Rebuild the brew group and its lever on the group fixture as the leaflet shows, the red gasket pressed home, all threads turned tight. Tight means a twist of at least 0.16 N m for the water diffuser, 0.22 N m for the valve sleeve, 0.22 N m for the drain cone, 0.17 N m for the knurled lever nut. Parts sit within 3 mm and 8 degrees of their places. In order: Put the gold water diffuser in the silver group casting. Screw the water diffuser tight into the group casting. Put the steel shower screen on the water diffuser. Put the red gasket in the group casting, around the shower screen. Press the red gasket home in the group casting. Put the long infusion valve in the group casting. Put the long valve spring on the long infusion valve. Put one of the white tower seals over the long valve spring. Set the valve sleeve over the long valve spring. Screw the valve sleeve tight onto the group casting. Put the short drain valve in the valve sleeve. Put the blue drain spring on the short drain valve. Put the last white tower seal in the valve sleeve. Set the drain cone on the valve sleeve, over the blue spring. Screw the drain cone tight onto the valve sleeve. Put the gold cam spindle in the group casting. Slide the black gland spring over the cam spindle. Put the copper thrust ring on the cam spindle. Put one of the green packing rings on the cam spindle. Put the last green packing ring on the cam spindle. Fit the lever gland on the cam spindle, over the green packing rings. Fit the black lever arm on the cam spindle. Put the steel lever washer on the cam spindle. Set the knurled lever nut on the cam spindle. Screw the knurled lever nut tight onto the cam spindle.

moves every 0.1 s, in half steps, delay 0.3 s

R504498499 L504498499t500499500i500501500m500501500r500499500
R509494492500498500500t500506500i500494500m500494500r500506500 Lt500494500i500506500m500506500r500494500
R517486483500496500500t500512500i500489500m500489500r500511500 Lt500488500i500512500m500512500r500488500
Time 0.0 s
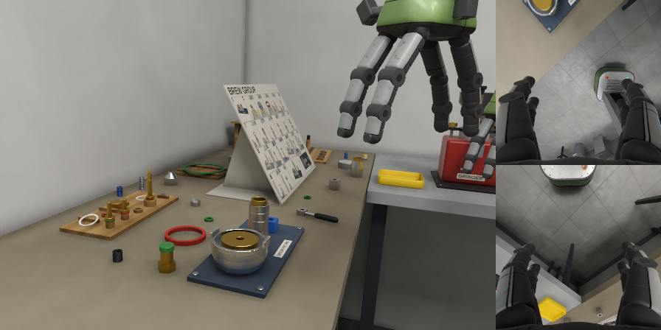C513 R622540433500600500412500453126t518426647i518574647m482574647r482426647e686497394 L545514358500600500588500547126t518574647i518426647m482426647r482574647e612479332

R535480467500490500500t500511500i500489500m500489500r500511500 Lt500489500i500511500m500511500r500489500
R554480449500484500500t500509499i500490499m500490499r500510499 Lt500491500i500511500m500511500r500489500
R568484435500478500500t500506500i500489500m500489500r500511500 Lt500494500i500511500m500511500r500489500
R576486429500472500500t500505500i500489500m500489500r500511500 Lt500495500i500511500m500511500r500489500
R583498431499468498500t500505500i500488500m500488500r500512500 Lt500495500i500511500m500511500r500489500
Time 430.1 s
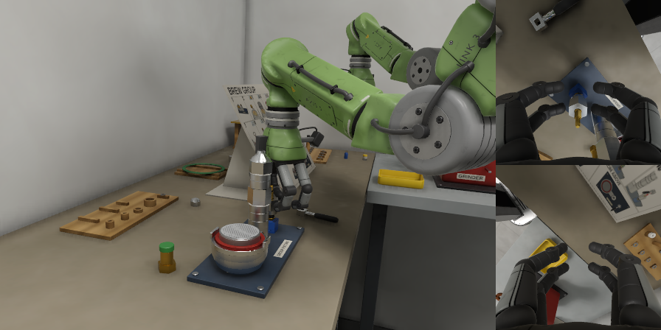C513 R580532540500600500452500588031t518477646i518524647m482524647r482476647e603496472 L517561426501600501546500411038t519527631i518473631m482473631r482527630e557515362

L519434510498508500500
L533460521498520500500
L541490528500530500500
L541508528500534500500
L539516526500536500500
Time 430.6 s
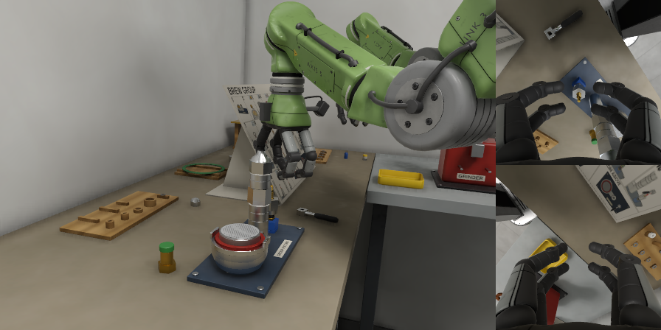C513 R580532540500600500452500588031t518477646i518524647m482524647r482476647e603496472 L519546427501600501542500409038t519527631i518473631m482473631r482527630e556509364

L534516523500538500500
L531516520502538500500
L531518520502538500500
L531518520500538500500
L529518518500538500500
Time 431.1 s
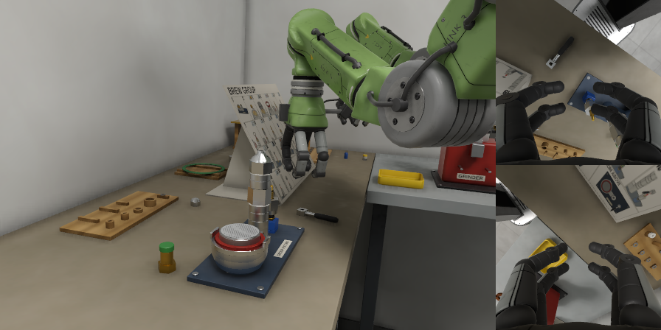C513 R580532540500600500452500588031t518477646i518524647m482524647r482476647e603496472 L528548434500600500515500401038t519527631i518473631m482473631r482527630e554509366

L526520517500536500500
L528522516502536500500
L528526516502538500500
L528532514502538500500
L526538515500538500500
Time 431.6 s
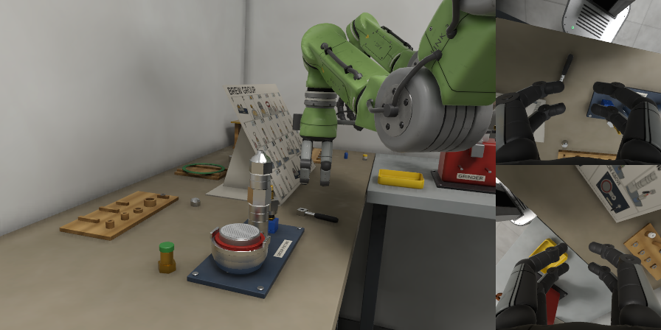C513 R580532540500600500452500588031t518477646i518524647m482524647r482476647e603496472 L535553440500600499482499402038t519527631i518473631m482473631r482527630e554511368

L525544513500536500500
L518544508502526500500
L509538502502514500500
L504522499
L502508498
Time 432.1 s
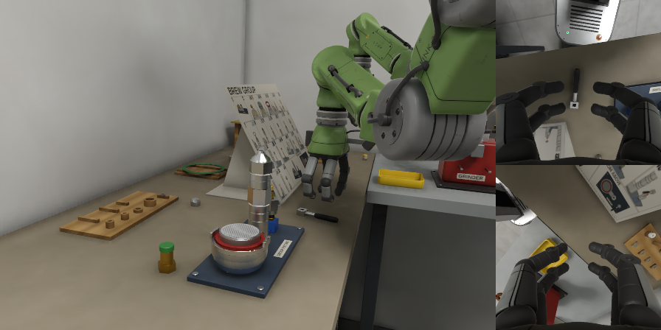C513 R580532540500600500452500588031t518477646i518524647m482524647r482476647e603496472 L542562444500600499450499413038t519527631i518473631m482473631r482527630e554514370

hold
hold
L502510498t500494500i500505500m500505500r500495500
L501522496
L501528496i500505500m500505500r500495500
L500526498t500498500i500504500m500503500r500496500
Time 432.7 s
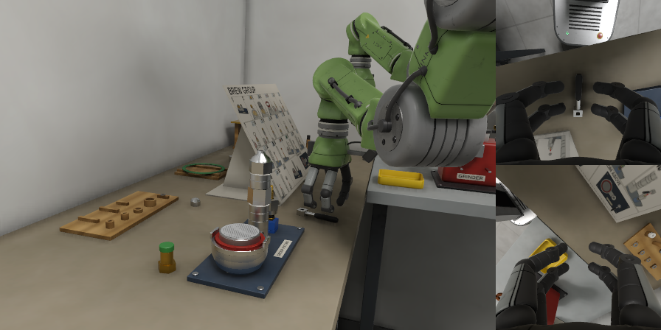C513 R580532540500600500452500588031t518477646i518524647m482524647r482476647e603496472 L543567445500600500445500417038t519527631i518473631m482473631r482527630e554515369

L502524498m500502500
L502518498t500498498i500508497m500508497r500492497
L502510498t500501500i500501500m500501500r500499500
Lt500497499i500505498m500505498r500495498
Lt500500501i500497501m500497501r500503501
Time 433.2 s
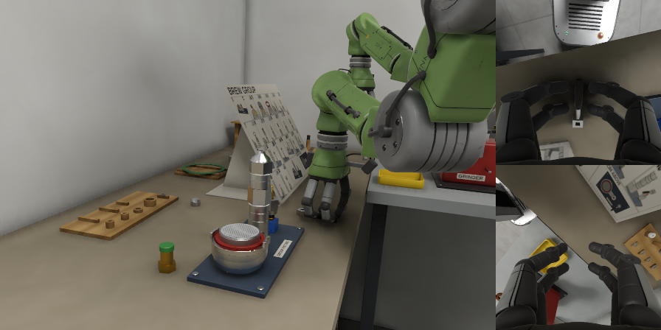C513 R580532540500600500452500588031t518477646i518524647m482524647r482476647e603496472 L543574444500600500445500416025t519521631i518480631m482479631r482521630e554517368

Li500497501r500503501
Lt500499501i500501501m500501501r500499501
L500500498t500495501i500504501m500504501r500496501
hold
Lt500496500i500504500m500504500r500496500
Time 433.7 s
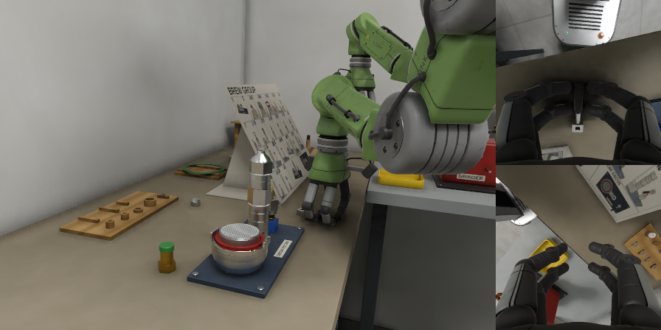C513 R580532540500600500452500588031t518477646i518524647m482524647r482476647e603496472 L544575444500600500445500417021t518519630i518482630m482482630r482518630e554517368

Lt500497500i500505500m500505500r500495500
Li500505500m500505500
Lt500502500i500499500m500502500r500500501
Lt500499499i500503498m500503498r500497498
Lt500496497i500507496m500506496r500493496
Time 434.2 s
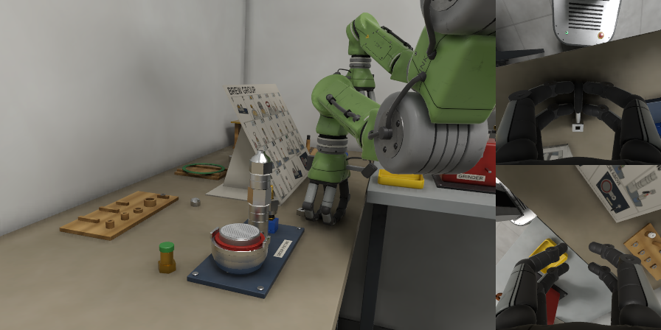C513 R580532540500600500452500588031t518477646i518524647m482524647r482476647e603496472 L543575445500600500445500417010t519513630i518487630m482487630r482513630e554517368

Lt500494496i500510494m500509494r500490494
Lt500495497i500508495m500509495
Li500508496r500491496
hold
hold
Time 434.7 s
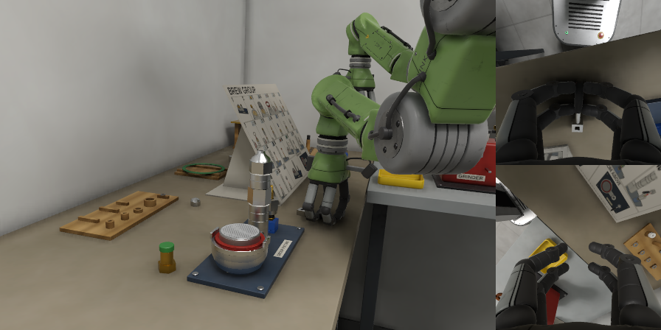C513 R580532540500600500452500588031t518477646i518524647m482524647r482476647e603496472 L543575444500600500445500417007t519512629i518490629m482489629r482512629e554517368

L500494498
L500488498
L500482498
L502480498
L502478498
L502480498
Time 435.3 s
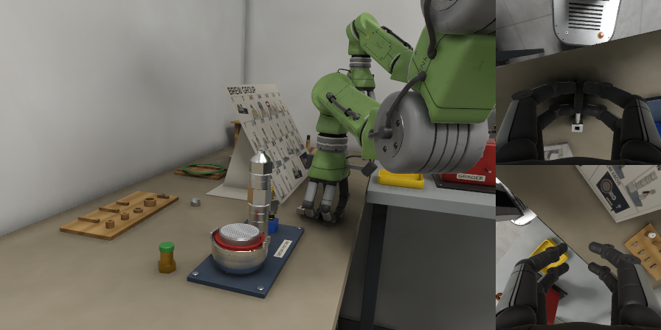C513 R580532540500600500452500588031t518477646i518524647m482524647r482476647e603496472 L543574445500600500445500416007t519512629i518490629m482489629r482512630e554517368

hold
hold
L500498498
hold
L500496498
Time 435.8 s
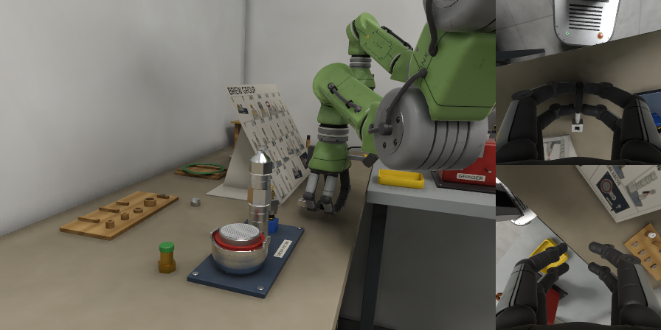C513 R580532540500600500452500588031t518477646i518524647m482524647r482476647e603496472 L544570444500600500445500417007t519512629i518490629m482489629r482512630e554516368

L500486492
L497468486500498500500
L489444478500492502500
L480428468498484502500
L472422449498476502500
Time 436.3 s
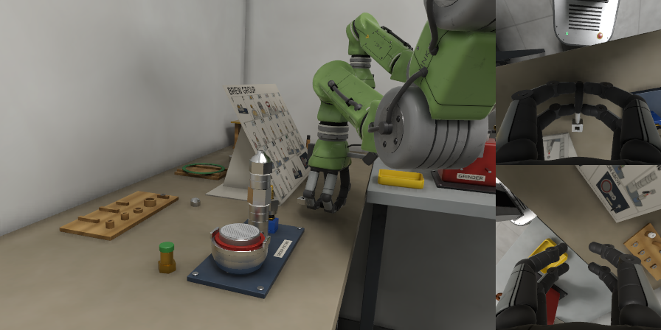C513 R580532540500600500452500588031t518477646i518524647m482524647r482476647e603496472 L543568444500600500445500416007t519512629i518490629m482489629r482512630e554516368

L467428434497470503500
L468442423497472503500
L477458423497478503500
L485484444
L493508467
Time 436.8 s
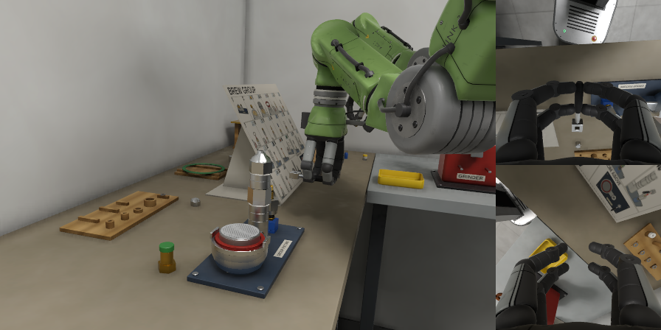C513 R580532540500600500452500588031t518477646i518524647m482524647r482476647e603496472 L537550432498600499461499408007t519512629i518490629m482489629r482511630e555510362

L499514486
L501506496
hold
hold
hold
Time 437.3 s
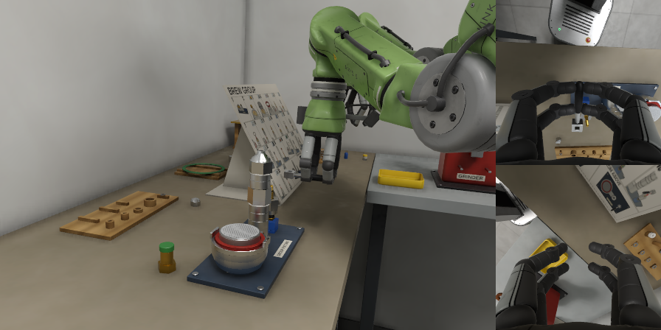C513 R580532540500600500452500588031t518477646i518524647m482524647r482476647e603496472 L534548422497600498468498405007t519512629i518490629m482489629r482511630e558508353

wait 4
L500502498
hold
hold
hold
L490498494
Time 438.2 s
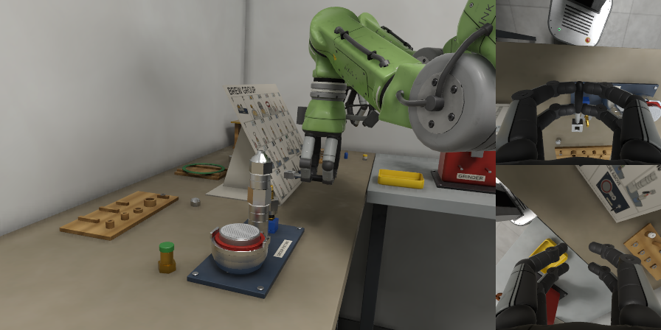C513 R580532540500600500452500588031t518477646i518524647m482524647r482476647e603496472 L534549423497600498467497405007t519512629i518490629m482489629r482511630e558508353

L481498490
L474500485
L470502486
L475506487
L483510489
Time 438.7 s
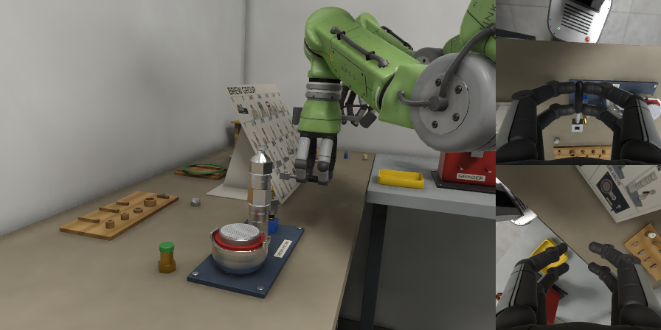C513 R580532540500600500452500588031t518477646i518524647m482524647r482476647e603496472 L532549422498600498467497405007t519512629i518490629m482489629r482511630e559508353

L492512494
L497512497
L500514498
L502516500
L502516498
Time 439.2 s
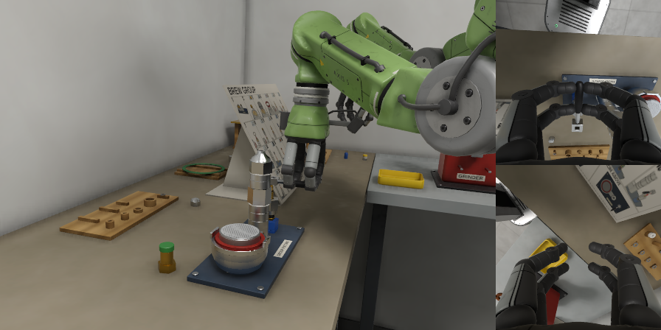C513 R580532540500600500452500588031t518477646i518524647m482524647r482476647e603496472 L526551419498600498467497405007t519512629i518490629m482489629r482511630e560508354

L502514498
hold
hold
hold
L502504498i500507497m500508497r500491495
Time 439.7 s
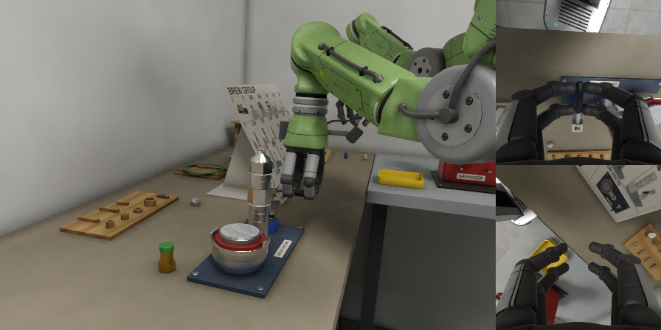C513 R580532540500600500452500588031t518477646i518524647m482524647r482476647e603496472 L526555419497600498468497405007t519512629i518490629m482489629r482512630e561510353

L502508498
L500508498
L500506498
L502504498
hold
hold
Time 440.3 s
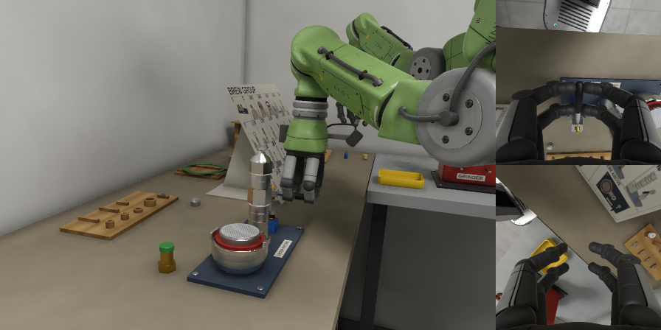C513 R580532540500600500452500588031t518477646i518524647m482524647r482476647e603496472 L526556419497600498467497405007t519512629i518489630m482489630r482511630e561511353

hold
Lt500498499i500504498m500504498r500495498
Lt500501500i500501500m500501500r500499500
Li500499500m500499500r500501500
Lt500501500i500498500m500498500r500501500
Lt500502499i500498499r500502499
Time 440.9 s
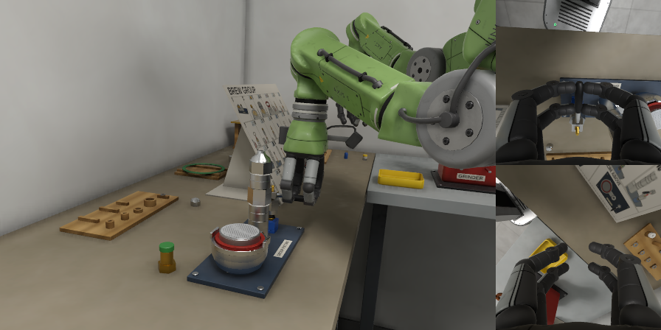C513 R580532540500600500452500588031t518477646i518524647m482524647r482476647e603496472 L526557419497600498468497405007t519512629i518489630m482489630r482512630e561511353

Lt500503500i500497500m500497500r500503500
Lt500505500i500493500m500494500r500506500
Lt500504501i500494501m500494500
Lr500504500
hold
Li500499500
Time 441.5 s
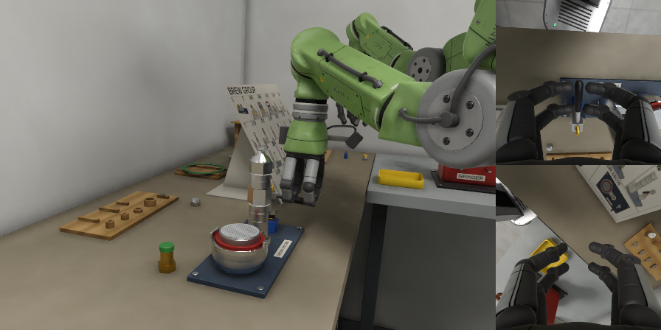C513 R580532540500600500452500588031t518477646i518524647m482524647r482476647e603496472 L526557419497600498468497405016t519517629i518485630m482484630r482516630e561511353

Li500499500
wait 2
L502488500
L502474500
L500456498
L500446498
L502452498
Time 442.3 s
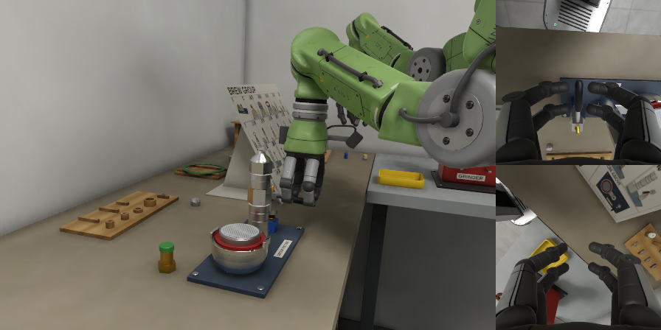C513 R580532540500600500452500588031t518477646i518524647m482524647r482476647e603496472 L527556419497600498467497405023t519520630i518480631m482480631r482520630e561511353

L502466498
L502482498
hold
hold
hold
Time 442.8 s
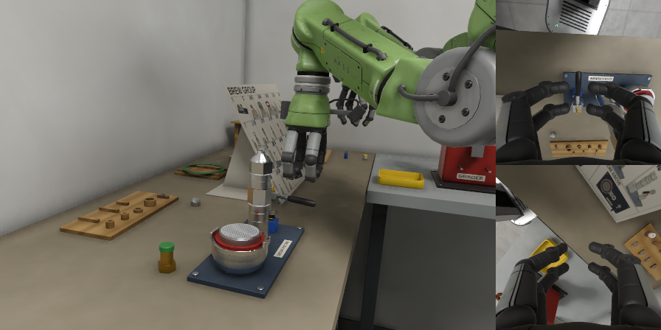C513 R580532540500600500452500588031t518477646i518524647m482524647r482476647e603496472 L527546419497600498467497405023t519520630i518480631m482480630r482520630e560506354

Lt500502502i500498502m500498502r500502502
Lt500513511i500487511m500487511r500513511
Lt500530517i500467517m500467517r500533517
Lt500541514i500459514m500459514r500541514
Lt500535505i500464505m500464505r500535505
Lt500524499i500476499m500476499r500524499
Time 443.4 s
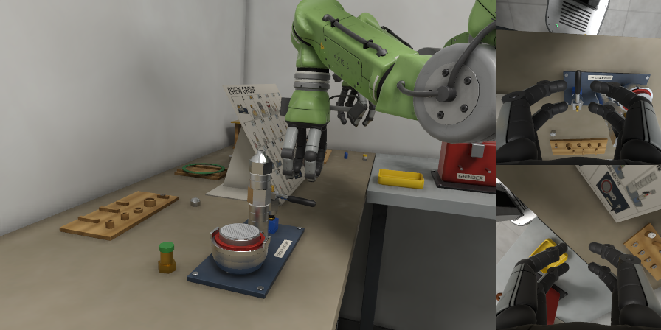C513 R580532540500600500452500588031t518477646i518524647m482524647r482476647e603496472 L526545420497600498468497405040t519528638i518472638m482472638r482528638e560505354

Lt500512498
hold
hold
L501496487t500490500i500505500m500505500r500494500
L499494478t500487500i500511500m500511500r500488500
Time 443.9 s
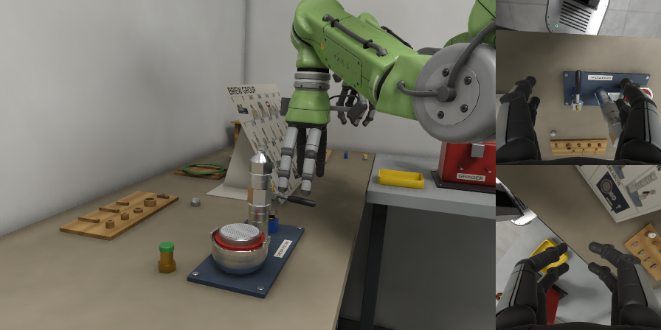C513 R580532540500600500452500588031t518477646i518524647m482524647r482476647e603496472 L526545420497600498468497405126t519573647i518426647m482426647r482574647e560505354

L495492470t500489500i500511500m500511500r500488500
L491494467t500493499i500510499m500510499r500489499e518488482
L481494461t500495500i500510500m500510500r500489500e523488483
L472496457t500496500i500511500m500511500r500488500e526490488
L461496464t500495500i500511500m500511500r500488500
